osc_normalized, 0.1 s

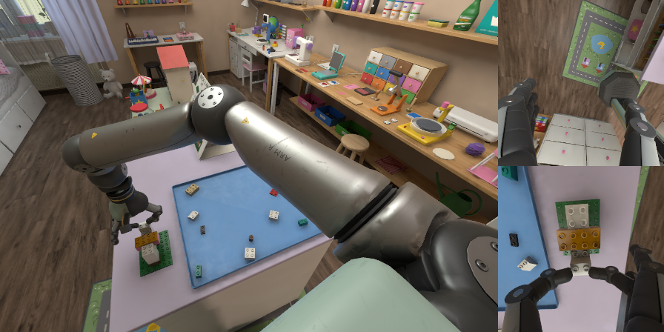R 576 63 108, 0 1 -100, 13 99 1, 21, tips 0 -21 129, 23 78 145, 0 18 130, -23 78 145. L 422 557 331, 0 0 -100, 0 -100 0, 126, tips 0 76 145, 23 -74 147, 0 -74 147, -23 -74 147. Base. Head -32 43. Camera 126 -40 674, 62 -38 -69, -52 -85 0

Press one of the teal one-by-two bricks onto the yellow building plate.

[-0.037, -0.015, 0.034, -0.002, 0.002, 0.042, 0.64, 0.000, 0.000, 0.000, 0.000, 0.025, -0.019, 0.000, 0.000, 0.000, 0.000, 0.037, -0.025, 0.000, 0.000, 0.000, 0.000, 0.000, 0.000, -1.00, 0.000, 0.000, 0.000, 0.000, 0.000, 0.000, 0.000, 0.000, 0.000, 0.000, 0.000, 0.000, 0.000, 0.000, 0.000, 0.000, 0.000]
